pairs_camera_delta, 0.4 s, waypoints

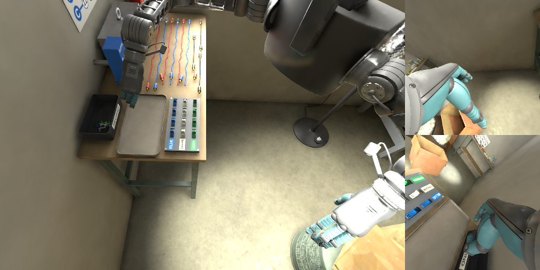R -242 -124 690, -34 47 81, 0 86 -50, 22, tips 17 21 106, 17 73 107, 7 44 74, -10 40 66. L 311 207 493, -6 50 87, 78 -52 34, 96, tips 15 12 123, 21 -106 124, 4 -106 125, -13 -107 122. Camera 700, 5 -50 -87

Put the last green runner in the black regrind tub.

R: position x=+41 y=-10 z=-9 rotation rx=+0.0 ry=+1.5 rz=-0.8 thumb thumb_x=+0 thumb_y=+0 thumb_z=+0 index index_x=+0 index_y=+0 index_z=+0 middle middle_x=+0 middle_y=+0 middle_z=+0 ring ring_x=+0 ring_y=+0 ring_z=+0 | L: position x=+0 y=+0 z=+0
